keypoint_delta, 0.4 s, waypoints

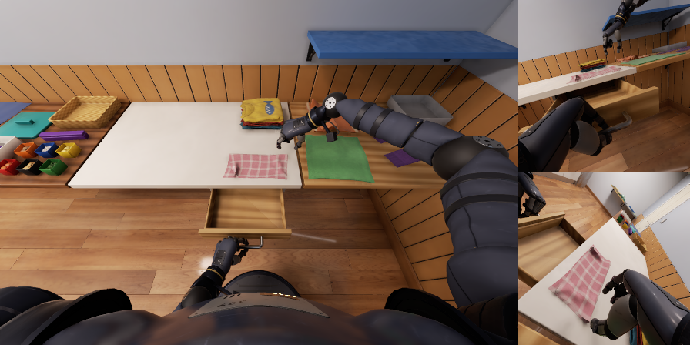R 115 486 485, -5 99 15, -100 -5 -1, 32, tips 15 14 125, 15 79 126, 7 44 74, -10 40 66, -22 40 60. L -46 644 152, 48 81 33, 1 37 -93, 0, tips 15 -37 124, 16 -57 126, 7 -45 63, -10 -43 56, -22 -42 50. Base. Head 0 53. Camera 1377, 0 80 60, 100 0 0

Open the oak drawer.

R500499499t500500500i500500500m500500500r500500500l500500500 L500497488500500499500500499t504467484i507534481m500500500r500500500l500500500
